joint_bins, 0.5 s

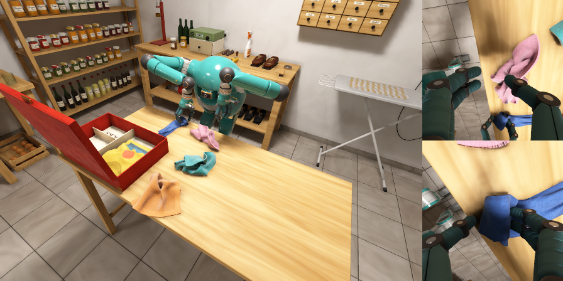R joints 135 41 -88 109 98 -82 118, 441 13 25, 13 -5 -99, 92 -37 14, 50, tips 0 -34 145, 12 33 146, -12 33 146. L joints 113 88 -53 114 -69 106 48, 443 273 139, -1 -1 -100, 99 -17 -1, 35, tips 0 27 145, 12 -25 147, -12 -26 147. Torso joints 330. Base. Camera 1271 660 714, -68 -37 -63, -51 86 5

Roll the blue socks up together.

132 123 126 132 125 126 152 116 128 128 128 128 128 128 128 128 128 128 128 128 128 128 128 128 70 128 128 128 128 128 128 128 128 128 128 128 128 128
